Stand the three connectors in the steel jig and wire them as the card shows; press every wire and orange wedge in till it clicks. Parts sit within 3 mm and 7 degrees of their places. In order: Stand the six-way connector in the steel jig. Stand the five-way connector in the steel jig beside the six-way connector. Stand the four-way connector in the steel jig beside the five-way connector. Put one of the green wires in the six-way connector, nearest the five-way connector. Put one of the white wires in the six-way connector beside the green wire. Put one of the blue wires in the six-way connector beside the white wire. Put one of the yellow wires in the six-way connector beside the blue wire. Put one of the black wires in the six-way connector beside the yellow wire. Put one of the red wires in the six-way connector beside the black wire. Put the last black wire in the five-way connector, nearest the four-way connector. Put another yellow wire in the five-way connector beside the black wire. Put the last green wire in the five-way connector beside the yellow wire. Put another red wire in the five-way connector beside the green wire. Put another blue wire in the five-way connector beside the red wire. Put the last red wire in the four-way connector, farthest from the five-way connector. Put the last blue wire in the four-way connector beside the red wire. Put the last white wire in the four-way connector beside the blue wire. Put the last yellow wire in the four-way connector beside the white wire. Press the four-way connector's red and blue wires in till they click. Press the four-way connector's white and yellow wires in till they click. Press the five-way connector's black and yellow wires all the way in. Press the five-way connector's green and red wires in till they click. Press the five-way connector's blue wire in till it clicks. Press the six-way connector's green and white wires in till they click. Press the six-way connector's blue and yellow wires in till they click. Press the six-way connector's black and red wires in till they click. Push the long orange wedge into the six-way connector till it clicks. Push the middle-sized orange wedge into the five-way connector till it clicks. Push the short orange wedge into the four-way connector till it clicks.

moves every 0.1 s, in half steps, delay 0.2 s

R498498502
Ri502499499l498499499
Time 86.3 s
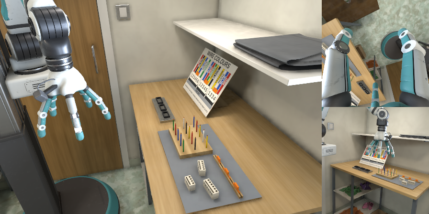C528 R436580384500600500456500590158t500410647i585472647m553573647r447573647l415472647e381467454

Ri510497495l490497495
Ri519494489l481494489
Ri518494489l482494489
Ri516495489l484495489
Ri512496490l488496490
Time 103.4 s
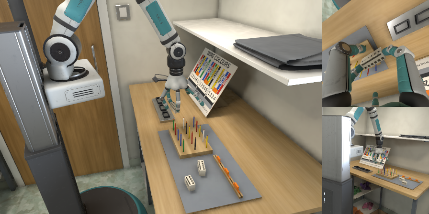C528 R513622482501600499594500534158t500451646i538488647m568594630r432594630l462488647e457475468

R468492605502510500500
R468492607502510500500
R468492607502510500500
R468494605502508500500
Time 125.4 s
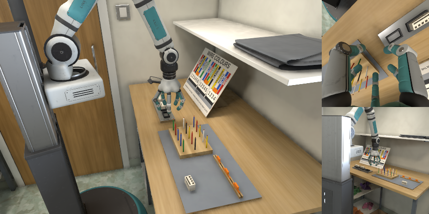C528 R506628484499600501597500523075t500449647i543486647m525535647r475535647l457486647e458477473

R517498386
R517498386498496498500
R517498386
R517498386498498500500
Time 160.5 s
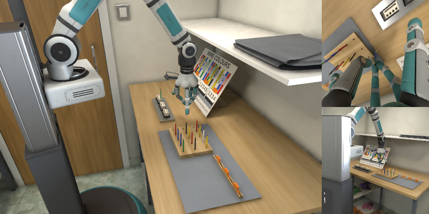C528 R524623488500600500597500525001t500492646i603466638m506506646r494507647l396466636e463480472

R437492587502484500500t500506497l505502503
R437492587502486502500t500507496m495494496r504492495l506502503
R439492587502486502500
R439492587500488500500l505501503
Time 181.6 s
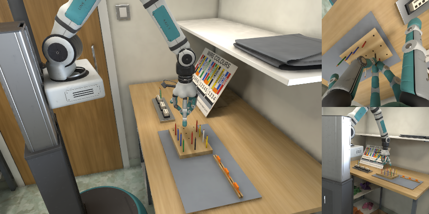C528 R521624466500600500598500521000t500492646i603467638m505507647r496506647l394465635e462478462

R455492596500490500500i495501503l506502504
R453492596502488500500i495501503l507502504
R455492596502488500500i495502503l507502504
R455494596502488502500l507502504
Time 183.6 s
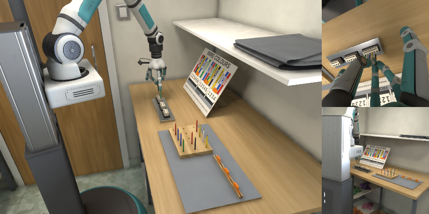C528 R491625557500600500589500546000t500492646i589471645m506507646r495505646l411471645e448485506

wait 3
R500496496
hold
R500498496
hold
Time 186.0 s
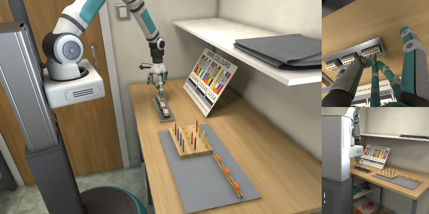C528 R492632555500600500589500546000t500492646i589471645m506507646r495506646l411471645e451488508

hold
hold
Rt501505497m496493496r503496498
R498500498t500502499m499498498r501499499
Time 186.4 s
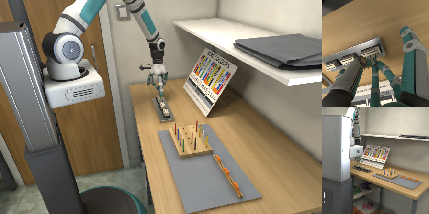C528 R492633555500600500589500546000t500492646i589471645m506507646r495506646l411471645e451489508

Rt500499500m500501500r500501500
R500496496
R500482496t500499500m501500500r499500500
R500466494t500499500m501500500r499501500
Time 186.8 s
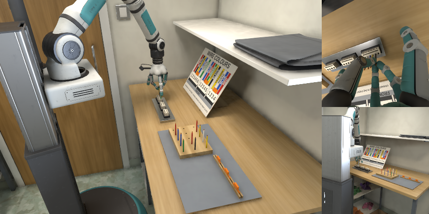C528 R492633555500600500589500546002t500491646i589471645m506508647r495507647l411471645e451489508

R503442482t500497500i502499499m502502500r498503500l498500499
R507428461500502500500t500493500i509497495m504505500r496506500l491497495
R512446429500506500500t500492500i513496492m504506500r495508500l487496492
R516480402500508500500i517494489l487496492
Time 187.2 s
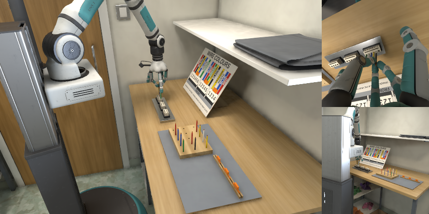C528 R493626554500600500589500546005t500489646i589471645m507509647r494508647l411471645e449485505

R519500390500510500500i514495490l488496492
R521504388500510500500i508497494m501502500l491497494
R521504386500512500500i506498496l493498494
R521506386498514500500i504499497l494498495
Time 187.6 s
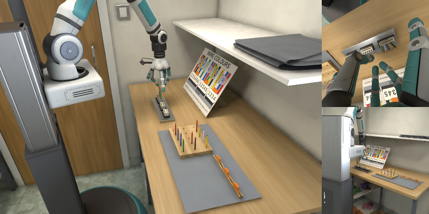C528 R496620535500600501591500541020t500482646i605466635m511514647r489515647l397467637e448477493

R519506388498514500500i504499497l495498496
R519506388498512500500
R519506386498512500500
R521506386500512500500
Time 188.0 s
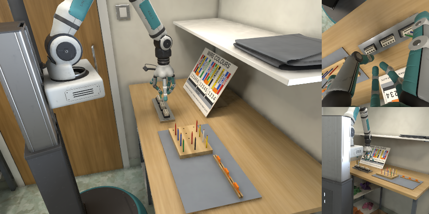C528 R501621512500600501595500532022t500481646i612464630m512515647r489515647l388464630e451474483

R521504388500512498500
R521504388498510498500
R521506388498508500500
R521506390
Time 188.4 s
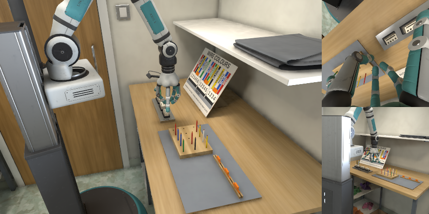C528 R505623487500600501597500524022t500481646i613463629m512515647r489515647l387463629e454473472

R519508404
R514514425
R507532455
R503548482
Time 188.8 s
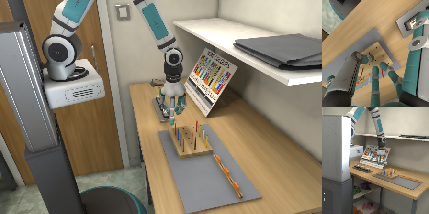C528 R510624465499600501598500520022t500481646i613463629m512515647r489515647l387463629e457475461

R500546496
R500532500
R498516500
hold
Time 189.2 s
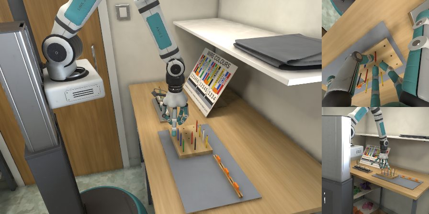C528 R511633459499600501598501520022t500481646i613463629m512515647r489515647l387463629e464480458

hold
hold
hold
hold
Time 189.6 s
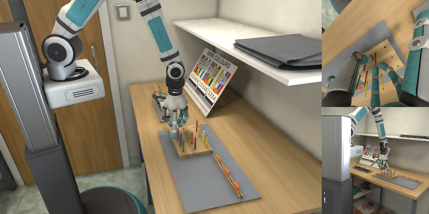C528 R511635459500600500598500520022t500481646i613463629m512515647r489515647l387463629e466481459

hold
R498500500
hold
R498498500
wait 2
R498502498t500501500m498498500r501498500
R500504498500502498500t500504500m496496500r503496500
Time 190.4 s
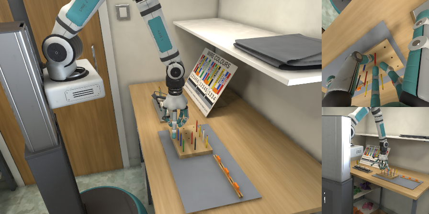C528 R511635459500600500598500520022t500481646i613463629m512515647r489515647l387463629e466481459

hold
Rt500504501m496495500r503495500
Rt500504500m497495499r503495499
Rt500505500m497495500r503495500
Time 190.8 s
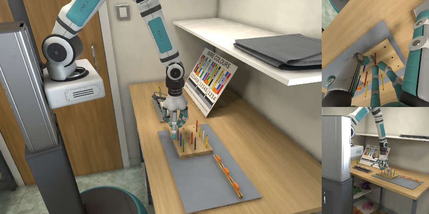C528 R511636459500600500598500520014t500485646i613463629m508512647r491512647l387463629e466482459

Rt500506500m497495500r504496500
Rt500505500m496495501r504496500
R498484498t500505500m495495501r505494501
R498468500t500502498m496496499r504495500
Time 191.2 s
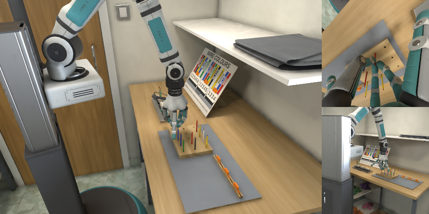C528 R511636459500600500598500520004t500490647i613463629m506507648r494508648l387463629e466482459

R495448508t500506496i498501502m495495494r504495495l502501502
R492438523500498500500t500509493i495502505m494493491r506493491l505502505
R486450551500496500500t500511494i494502505m495494493l507502506
R476474578500494502500i494502505r505494494l506502506
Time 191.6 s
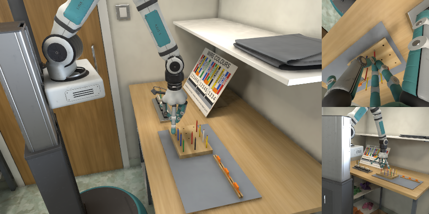C528 R511628460501600500598499520000t500490647i612464630m505505648r495506649l388463630e461478459

R471490595500492502500t500508495i494502505l506502505
R470492601500490500500i494502505l506502505
R468494603502488500500i494502505r505492495l506502504
R468494603502488500500t500507496i494502504l504501503
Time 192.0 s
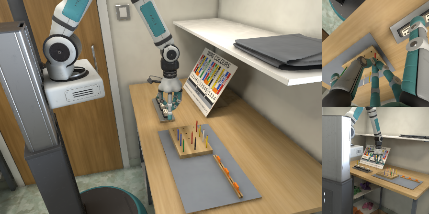C528 R506623477500600500597500525000t500492646i605466636m505506647r495507647l395466636e454473466

R468492601502488500500i497501502
R468492603502486500500l503501502
R470492603502486500500i497501502l501501501
R470494603502488500500
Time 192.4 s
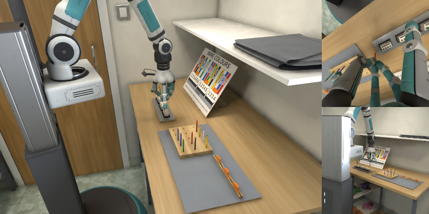C528 R499621500501600499594500533000t500492646i599468640m505506647r494507647l400467640e450472477

R470494601502488502500
R468494601502488502500
R470492601502490500500
R470492601502492500500
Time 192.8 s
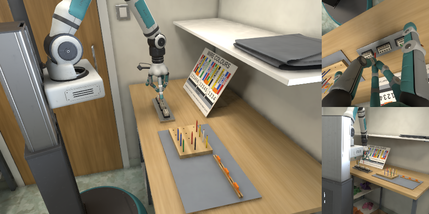C528 R493620522500600500591500542000t500492646i596469642m505506647r494506647l400468640e447473487

R472496601
R480502598
R501516586
R520526571
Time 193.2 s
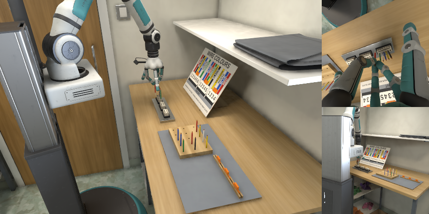C528 R486620545501600500589500546000t500492646i596469642m505506647r494506647l400468640e444476497

R522524544
R516516523
R507506508
hold
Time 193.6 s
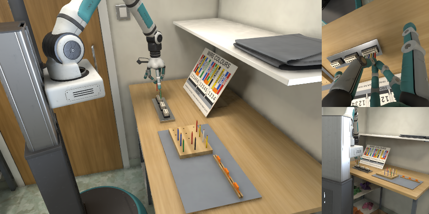C528 R490625558500600500589500546000t500492646i596469642m505506647r494506647l401468640e447484506

hold
hold
R500498498
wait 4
R500496496
hold
hold
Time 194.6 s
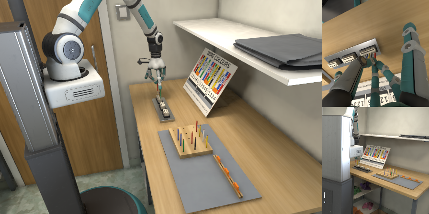C528 R490625559500600500589500546000t500492646i596469642m505506647r494506647l401468640e447485507

hold
R504500496
R508502493
R509502491
R508502493
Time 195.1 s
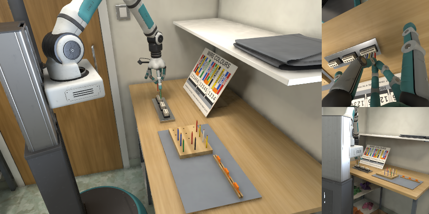C528 R491625559500600500589500546000t500492646i596469642m505506647r494506647l401468640e448485507

R504504496
R502504498
R500506498
R500506496
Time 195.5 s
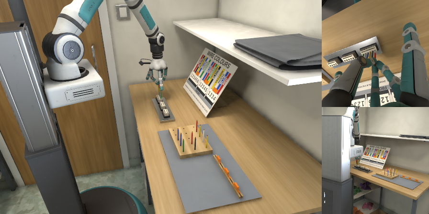C528 R492626558500600500589500546000t500492646i596469642m505506647r494506647l401468640e449486507

R498506496
R498506498
R498508498m496493496
R498510498
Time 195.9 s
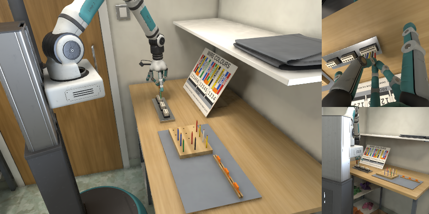C528 R492628558500600500589500546000t500492646i596469642m505506647r494506647l401468640e449487508

R498510496
R498510498
R498510498
R498508498
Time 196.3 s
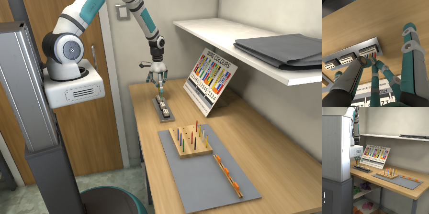C528 R492630558500600500589500546000t500492646i596469642m505506647r494506647l401468640e450488509

R498504496
hold
hold
hold
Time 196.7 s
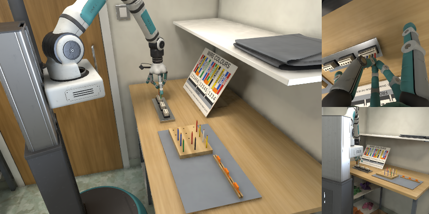C528 R492632558500600500589500546000t500491646i596469642m505505647r494506647l401468640e451489509

R500500498t500504498m498497498r503496498
Rt500501500m500499500r500499500
Rt500499500m500501500r500501500
R498498498m501501500r499501500
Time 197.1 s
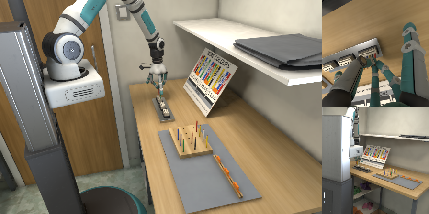C528 R492633558500600500589500546001t500491646i596469642m505506647r494507647l401468640e451490510

R498486498t500499499r499501499
R500470496t500499499m501501499
R501442488t500495500i501500499m503504500r497504500l499500499
R506422477t500491500i509497494m505508500r495507500l494498495
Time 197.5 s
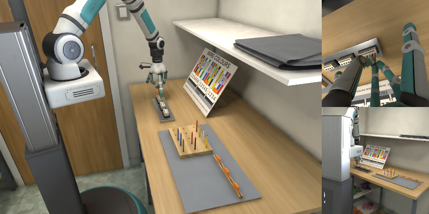C528 R492631558500600500589500546004t500490646i596469642m506507647r493508647l401468640e450489509

R514428449m505508500l491497493
R522450420498504500500i510497493m503506500r497505500l491497493
R528476403498506500500t500499501i505498496
R530494399500506500500l493497493
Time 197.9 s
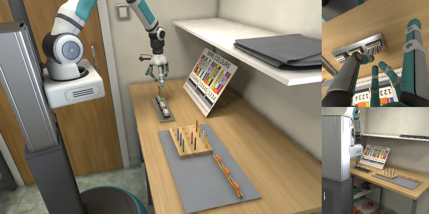C528 R494617550500600500589499546019t500481646i604467637m511513647r489513647l397467638e446480501

R528504397500506500500i504498496l494498494
R528504395498508500500i504499496l495498495
R530504395498510500500
R530502395500510500500i505498495
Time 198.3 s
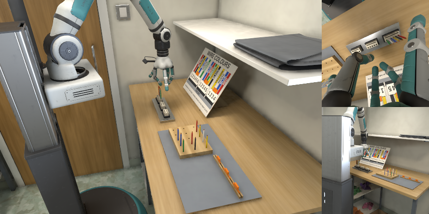C528 R500616529500600500591500541022t500481647i607465634m511515647r489515647l390464631e448475490

R528502395500510500500
R528504395498510500500
R530504397498508500500
R530504397498508498500i502500498
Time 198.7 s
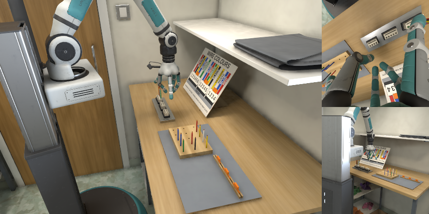C528 R507617507500600501594500534022t500481647i608465633m511515647r489515647l388464629e451474481

R530502395500510498500i502500498
R530502395500510500500
R530504397498508500500i506498495
R530504397498508500500
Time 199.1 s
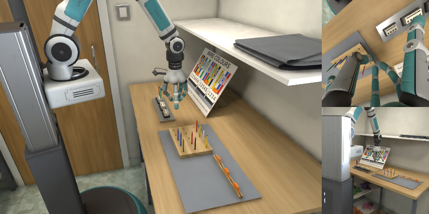C528 R514618485500600501596500528022t500481647i607465635m511515647r489515647l388464629e454473471

R528504397498508498500
R528504397498506498500
R530504397498504500500
R528504397500504500500i502499498
